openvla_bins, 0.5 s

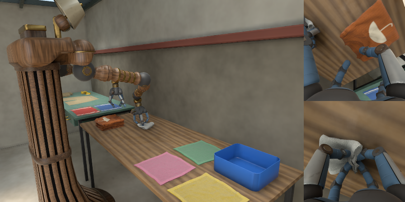R -90 222 1908, 19 98 11, -16 -8 98, 25, tips 0 -27 173, 17 0 168, 0 17 168, -19 1 169. L -335 42 1939, 3 98 22, -77 17 -62, 45, tips 0 32 179, 146 0 158, 0 -32 179, -146 0 157. Base. Camera 649, -4 -98 -22

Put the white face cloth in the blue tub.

131 129 126 126 128 128 9 128 133 127 124 127 128 128 125 128 132 129 128 128 128 128 128 128 128 58 128 128 128 128 128 128 128 128 128 128 128 128 128 128 128
